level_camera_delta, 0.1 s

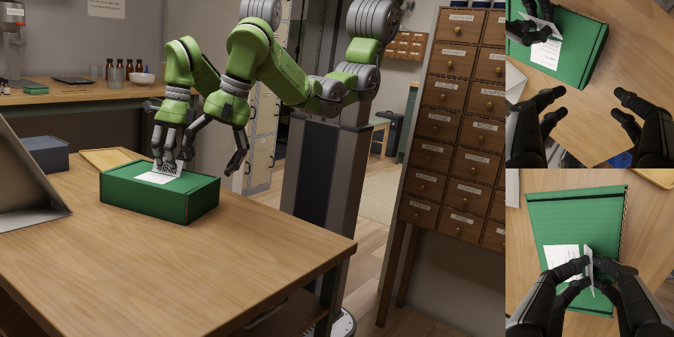R -173 321 1026, -7 98 -17, 38 18 91, 0, tips 19 -6 146, 18 5 146, -18 7 146, -18 -5 145. L -63 268 896, -24 97 1, 97 24 -5, 70, tips 18 43 146, 18 -43 147, -18 -43 146, -18 42 146. Base. Camera 1277, 3 30 96, 100 -9 0

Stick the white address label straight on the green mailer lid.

R501503500505500497500t500499500i500499500m500500499r500499500 L500500499500500500499t500500500i500501500m500500500r500500500 B500500500
